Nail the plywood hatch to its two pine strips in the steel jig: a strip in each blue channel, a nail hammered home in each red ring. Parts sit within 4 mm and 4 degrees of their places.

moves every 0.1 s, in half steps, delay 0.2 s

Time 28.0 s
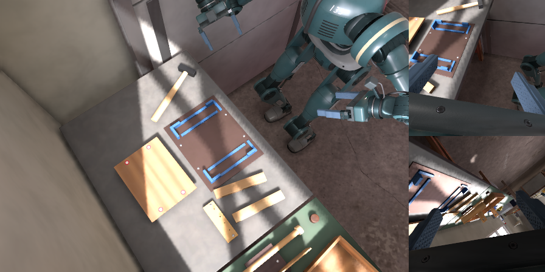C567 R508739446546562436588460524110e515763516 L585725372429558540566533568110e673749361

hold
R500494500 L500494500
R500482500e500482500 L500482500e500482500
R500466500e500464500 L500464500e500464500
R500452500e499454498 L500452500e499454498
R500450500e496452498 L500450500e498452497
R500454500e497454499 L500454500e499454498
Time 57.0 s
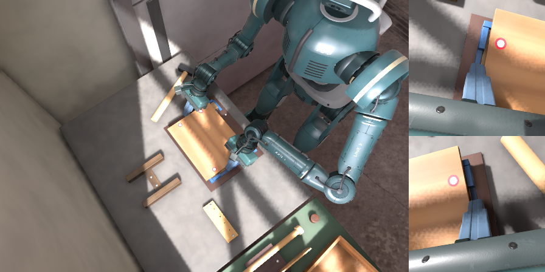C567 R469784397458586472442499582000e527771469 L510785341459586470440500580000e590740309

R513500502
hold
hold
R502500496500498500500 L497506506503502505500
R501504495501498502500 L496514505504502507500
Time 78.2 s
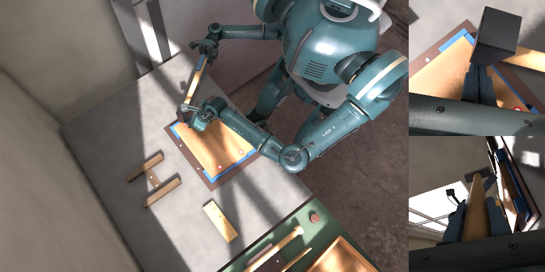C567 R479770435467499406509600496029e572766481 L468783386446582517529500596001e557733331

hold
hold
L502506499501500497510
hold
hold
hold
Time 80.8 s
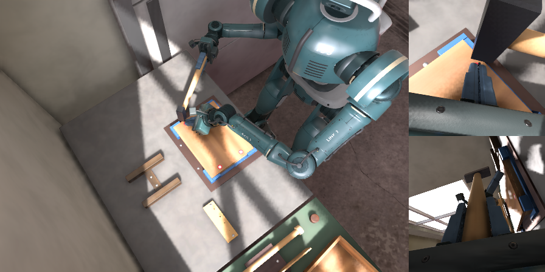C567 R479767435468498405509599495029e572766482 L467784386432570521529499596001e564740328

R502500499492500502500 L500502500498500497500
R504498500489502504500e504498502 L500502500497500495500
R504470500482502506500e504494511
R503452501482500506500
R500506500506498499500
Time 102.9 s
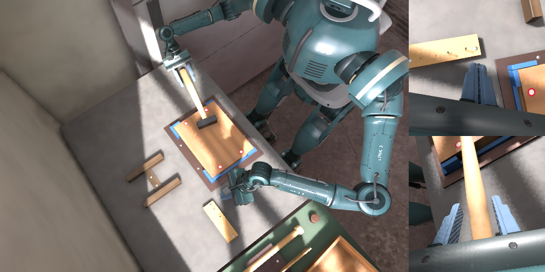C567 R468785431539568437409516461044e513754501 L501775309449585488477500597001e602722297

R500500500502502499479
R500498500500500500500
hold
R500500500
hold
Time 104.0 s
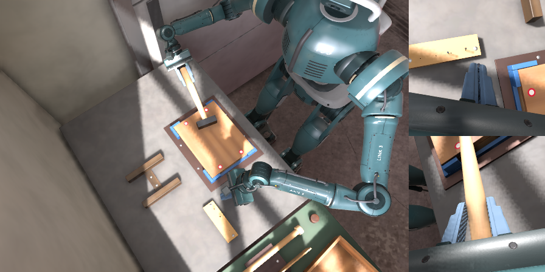C567 R471781431535568435407517468029e516754504 L501775309449585488478500597001e602722297

R533442493479526496500
R530448487477524497500
R528454484476522498500
R525458483476520498500
R520466486480516498500e552520482
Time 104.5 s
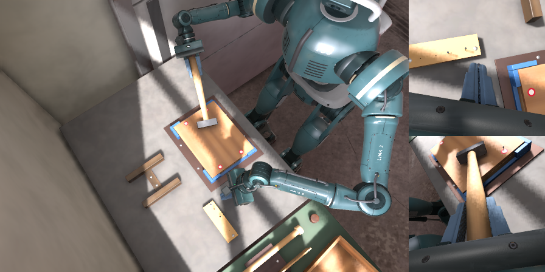C567 R479766429518554418402516488029e533757507 L501775309449585488478500597001e602722297

R515476489486512499500
R506488494491506501500
hold
hold
R500500500500500500490
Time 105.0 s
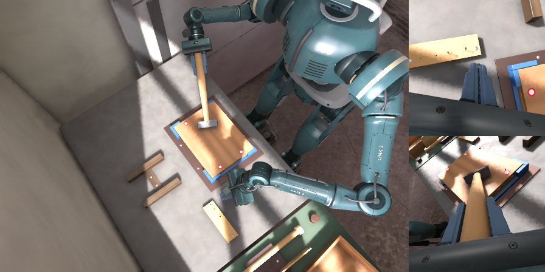C567 R482761427511544411401516496029e542761504 L501775309449585488477500597001e602722297

hold
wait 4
R500498500499504491500
R499498498499510482500
R499496498499514475500
R497496499501516469500
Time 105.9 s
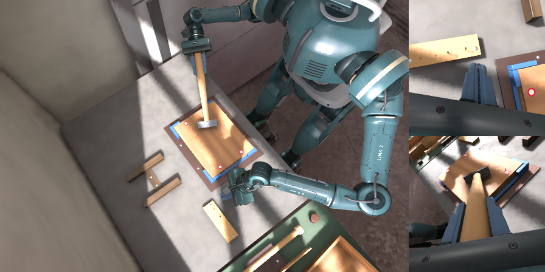C567 R482761427510544411402522499029e542761504 L501775309449585488478500597001e602722297

R496496498500518468500
R496498498500518468500
R497498499500518468500
R498500501497518467500
R500500500497518467500
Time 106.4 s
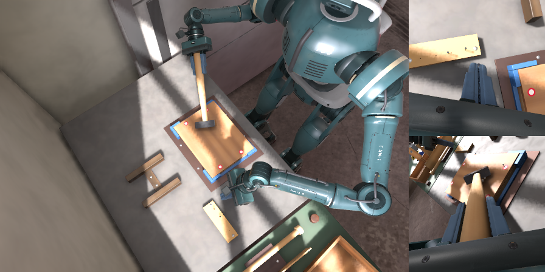C567 R481760426508540409414549514029e543761503 L501775309449585488478500597001e602722297

R500500500498516469500
R498500501496516470500
R498502501495516468500
R501502502495516468500
R501504502494516469500
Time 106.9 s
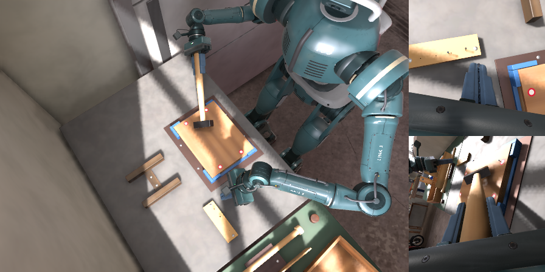C567 R481760426504535407435572524029e546761503 L501775309449585488478500597001e602722297

R502508503493516467500
R503510505491516468500
R503510505492516470500
R503510505492516470500
R504512507489516469500
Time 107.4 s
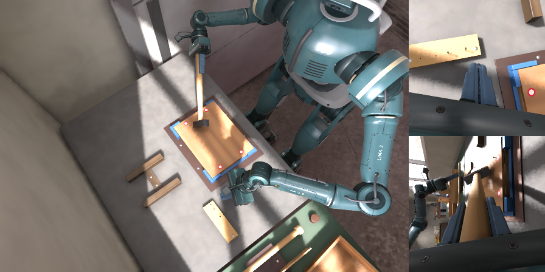C567 R481762428498528404463589527029e553762501 L501775309449585488478500597001e602722297

R506516506487516470500
R508518507486516471500
R511520507486518471500
R512522509484518472500
R512524509483516475500
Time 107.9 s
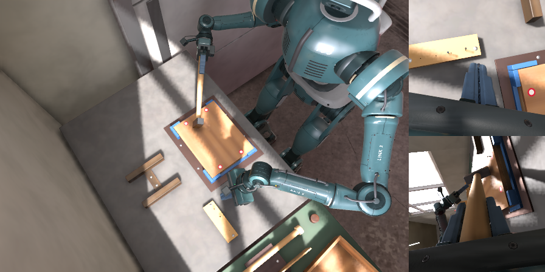C567 R483767429489518402493598519029e563762497 L501775309449585488478500597001e602722297

R514530508480514477500
R516532507479514480500
R515528505484512484500
R509520504487508489500
R505512501494504494500
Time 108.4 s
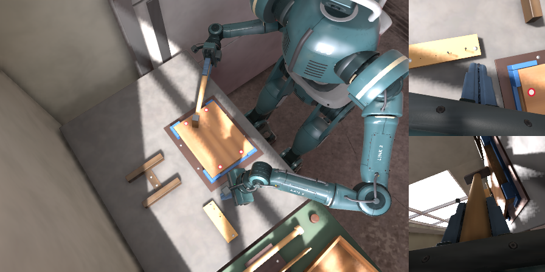C567 R487775432477504403515599501029e574762490 L501775309449585488478500597001e602722297

R502504499499502498500
R500502500
hold
hold
hold
R500498500500500500510
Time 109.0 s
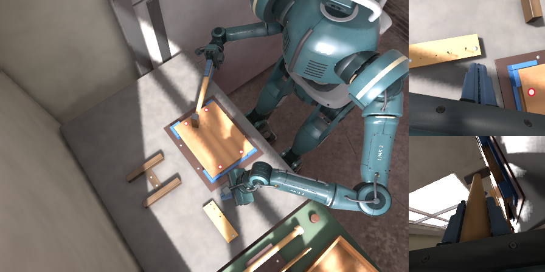C567 R488776432475501403518598497029e575762488 L501775309449585488478500597001e602722297

R498494501500500500506
hold
hold
R500500500506500499500
R499500498511500498500
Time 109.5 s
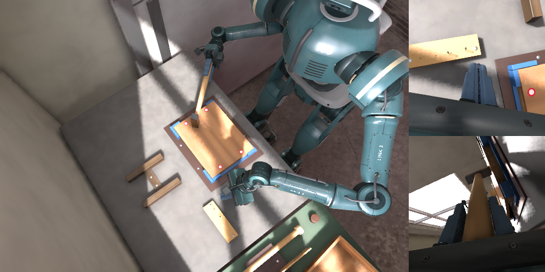C567 R487776432475501403518598497035e575762488 L501775309449585488478500597001e602722297

hold
R500500500502500499500
R496500500502506499500
R491502501503512501500
R494502501503510501500
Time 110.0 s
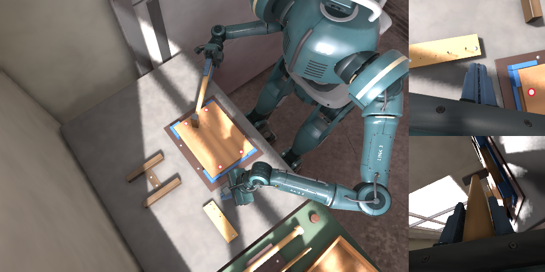C567 R487776432474507404519598502035e576761489 L501775309449585488478500597001e602722297

R498500501500504500500
R501500502494502501500
R501500502490500503500
R500500500492494502500
R500500500496488500500
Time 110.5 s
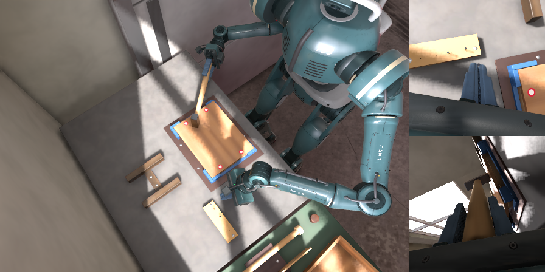C567 R486776432469504405517598498035e577762487 L501775309449585488478500597001e602722297

hold
R500500500500496500465
R502502499
R502504499
hold
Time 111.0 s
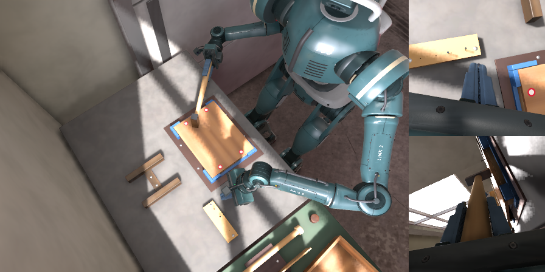C567 R486776432475502403517598497029e574762488 L501775309449585488478500597001e602722297

R500498500
R496478500497502499500
R489458502493502500500
R477460504
R465476507
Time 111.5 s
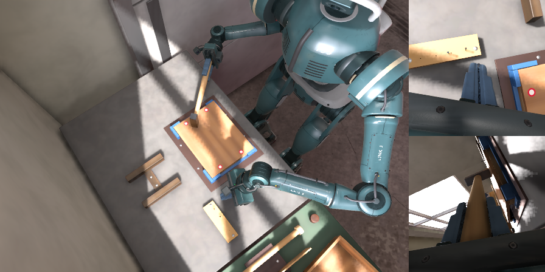C567 R485773432474502404518598497029e574762489 L501775309449585488478500597001e602722297

R458490508
R463494508492500502500
R479496503
R494496501492500502500
hold
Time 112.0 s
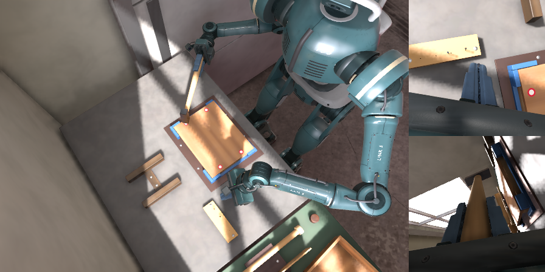C567 R477770434474500403518598495029e566764491 L501775309449585488478500597001e602722297

hold
R503492498490502503500
R506480499484502505500
R504434500473500506500
R502412499471500505500
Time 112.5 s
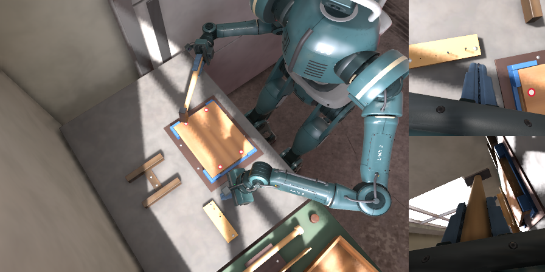C567 R477768434473495404516598490029e567765489 L501775309449585488478500597001e602722297

R499516498512500497500
R500634500556500489500
R502612503534500492500
R502524503489500502500
R501502502489500502500
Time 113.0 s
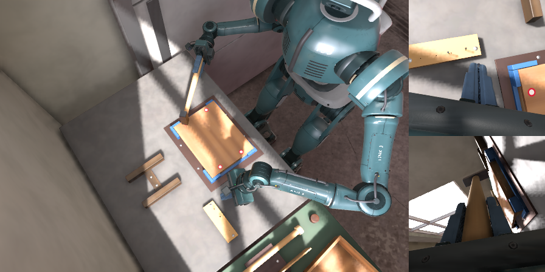C567 R477774434473506404518598501033e566764492 L501774310449585488478500597001e602722297

R500504500500500500500
hold
hold
R497480502495502499500
R492452502484504500500
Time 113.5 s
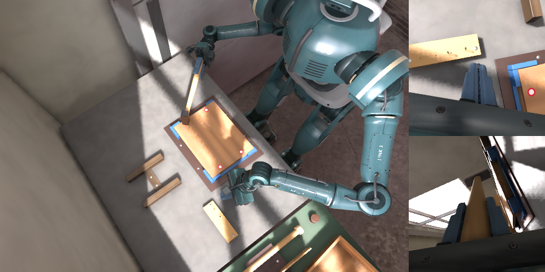C567 R477774434473500404517598495029e567765490 L501775309449585488478500597001e602722297

R489406502470504504500
R491400501466502506500
R502514499512498497500
R512634497556494489500
R513610502534496494500
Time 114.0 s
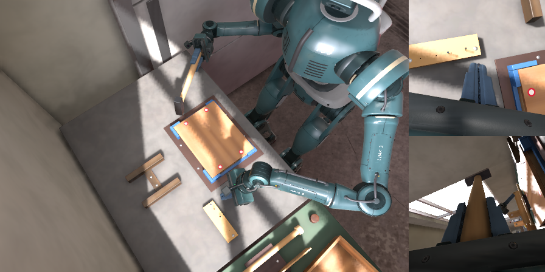C567 R476763434471493404517598488029e567765490 L501775309449585488478500597001e602722297

R504526502490500503500
R498502501491502501500
hold
R501504502504500500500
hold
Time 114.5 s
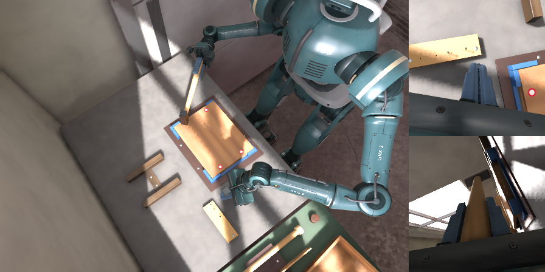C567 R477775434472500404518598495029e567765490 L501775309449585488478500597001e602722297

hold
R497478502495502499500
R492448502484504500500
R483398503469504506500
R483392503467504507500
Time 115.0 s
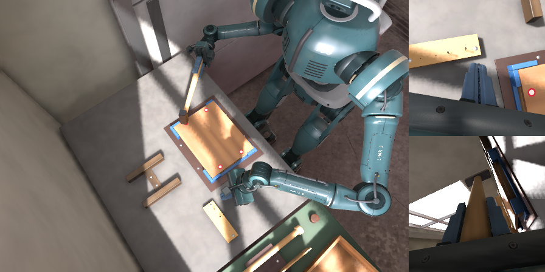C567 R476770435470498405519598492029e567765490 L501775309449585488478500597001e602722297

R503514498512496497500
R527638494556488489500
R518592499527494494500
R497472502472504507500
R480406505458508508500
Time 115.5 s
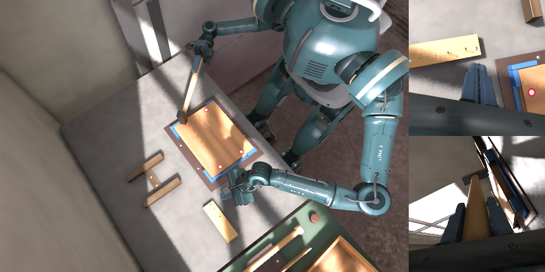C567 R477773434473505404520598499030e566764492 L501774310449585488478500597001e602722297

R479388503466506508500
R504514500517496497500
R528640496560488488500
R522618499535494493500
R505526501490502503500
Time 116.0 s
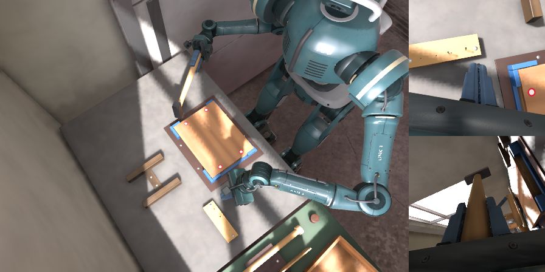C567 R476773434473508404521598502032e566763494 L501775309449585488478500597001e602722297

R498500501489504502500
R498504501
hold
hold
R498474501497498506500
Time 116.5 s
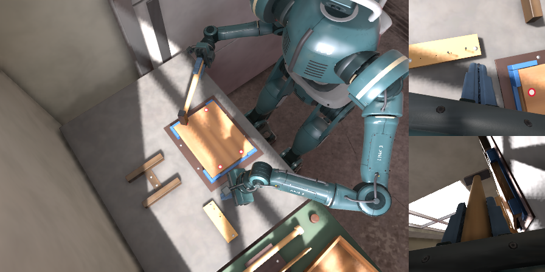C567 R477775434471500404519598494029e567765490 L501775309449585488478500597001e602722297

R497438502486498515500
R488378503468502516500
R486368504462504510500
R502516499512498497500
R520666495562490487500
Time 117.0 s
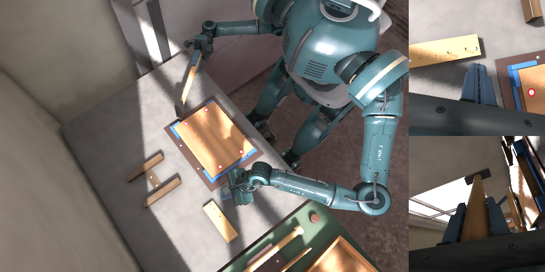C567 R475755435471484406510597480029e566765489 L501775309449585488478500597001e602722297

R516616500531494494500
R499468503467502507500
R484384505452508509500
R481362504461506509500
R504516500517496497500
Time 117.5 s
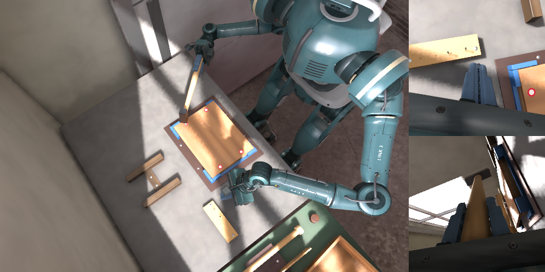C567 R475762435472488405511598485029e566765489 L501775309449585488477500597001e602722297

R523670496565490488500
R519644501541494490500
R505530501488502503500
R498500501485504502500
hold
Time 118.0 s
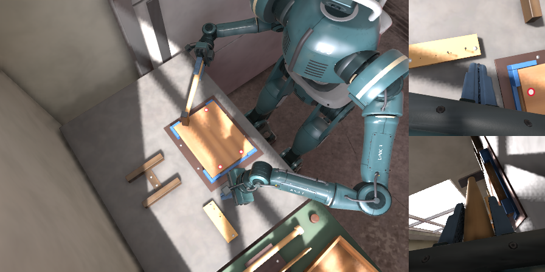C567 R477775434474502403514599498030e566764491 L501775309449585488478500597001e602722297

hold
hold
R495472503494502497500
R489434504482506497500
R480372505464506502500
